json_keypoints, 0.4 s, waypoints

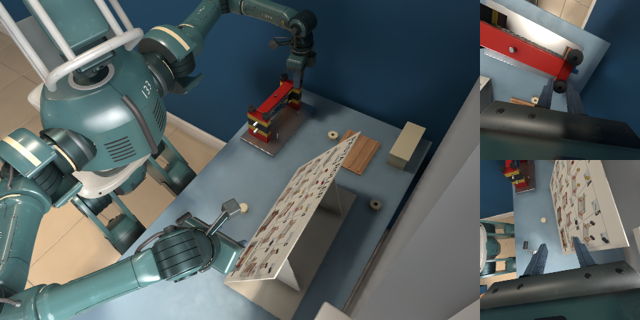R 458 -90 278, -7 57 -82, 100 5 -5, 50. L 271 521 141, 0 0 -100, -15 99 0, 24. Base. Camera 695 -306 950, -39 46 -80, 81 58 -7
{"right": {"points": [466.0, -158.0, 376.7, 422.7, -91.8, 279.9, 492.8, -88.6, 276.3]}, "left": {"points": [270.4, 520.8, 261.4, 267.2, 543.2, 141.5, 273.8, 499.2, 141.3]}, "base": [0.0, 0.0, 0.000]}

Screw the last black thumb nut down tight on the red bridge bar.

{"right": {"points": [465.8, -158.3, 376.8, 422.5, -92.1, 279.9, 492.7, -88.8, 276.3]}, "left": {"points": [270.6, 519.8, 262.7, 245.0, 535.8, 142.8, 295.8, 504.9, 142.7]}, "base": [-0.1, -0.2, 0.000]}
